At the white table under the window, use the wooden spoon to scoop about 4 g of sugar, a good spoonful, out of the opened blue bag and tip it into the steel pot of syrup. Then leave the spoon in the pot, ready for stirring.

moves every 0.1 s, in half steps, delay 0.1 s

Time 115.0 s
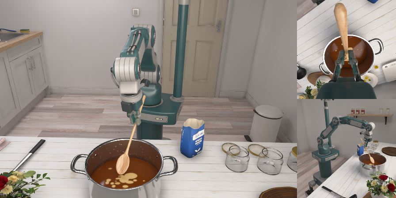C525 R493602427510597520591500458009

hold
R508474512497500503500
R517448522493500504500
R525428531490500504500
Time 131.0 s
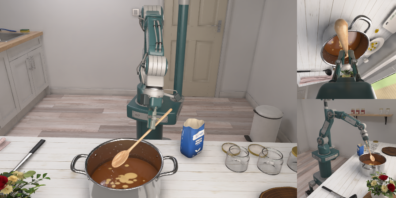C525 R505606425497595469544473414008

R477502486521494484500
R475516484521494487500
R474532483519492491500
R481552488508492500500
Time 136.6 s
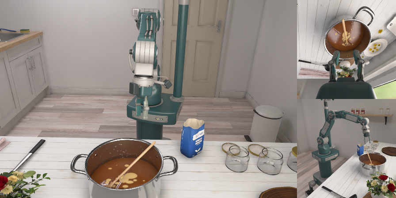C525 R498595424495598479551484416034

hold
hold
hold
hold
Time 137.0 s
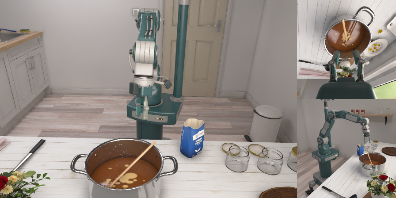C525 R498594424495598479551484416034

hold
hold
hold
hold
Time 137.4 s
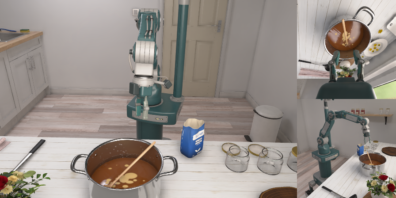C525 R498594424495598479551484416034

hold
hold
hold
hold
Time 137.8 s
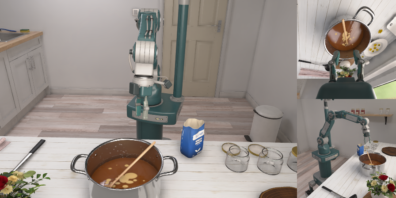C525 R498594424495598479551484416034

hold
hold
hold
hold
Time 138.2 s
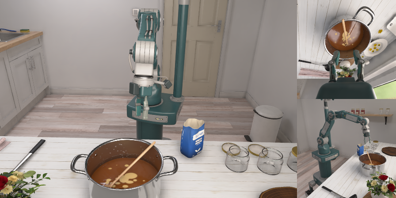C525 R498594424495598479551484416034

hold
hold
hold
hold
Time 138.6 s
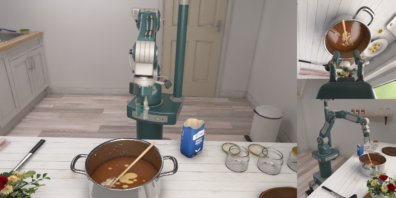C525 R498594424495598479551484416034

hold
hold
hold
hold
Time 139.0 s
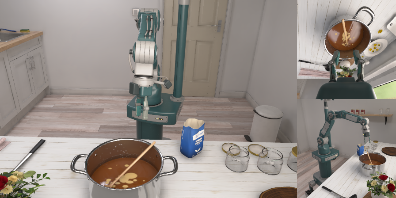C525 R498594424495598479551484416034

hold
hold
hold
hold
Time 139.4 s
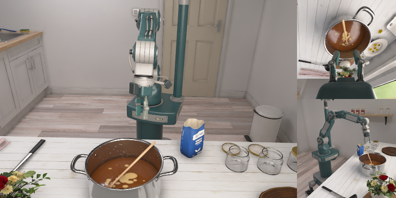C525 R498594424495598479551484416034

hold
hold
hold
hold
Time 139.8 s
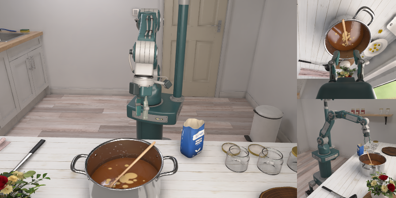C525 R498594424495598479551484416034

hold
hold
hold
hold
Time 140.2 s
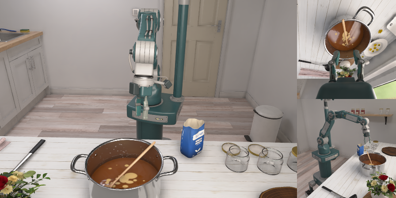C525 R498594424495598479551484416034

hold
hold
hold
hold
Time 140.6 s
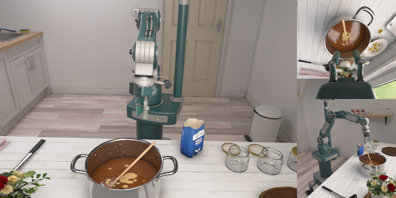C525 R498594424495598479551484416034

hold
hold
hold
hold
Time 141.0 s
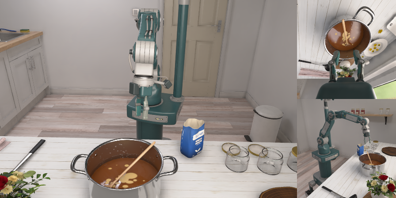C525 R498594424495598479551484416034

hold
hold
hold
hold
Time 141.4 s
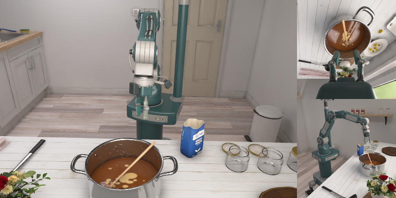C525 R498594424495598479551484416034

hold
hold
hold
hold
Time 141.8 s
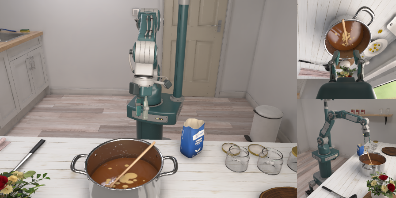C525 R498594424495598479551484416034

done
